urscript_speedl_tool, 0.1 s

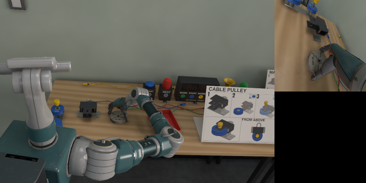R -9 953 1010, 0 100 1, -86 -1 52, 96, tips 15 -12 123, 24 104 125, 6 106 125, -9 40 66, -21 39 60. Base. Camera 1778, 6 61 79, 99 -10 0

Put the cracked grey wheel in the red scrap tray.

speedl(in_tool([-0.004, 0.002, 0.025, 0.00, 0.00, 0.00]), a=5)
rq_move(0)
set_thumb([0.000, 0.000, 0.000])
set_index([0.000, 0.000, 0.000])
set_middle([0.000, 0.000, 0.000])
set_ring([0.000, 0.000, 0.000])
set_little([0.000, 0.000, 0.000])
set_base([0.000, 0.000, 0.00])
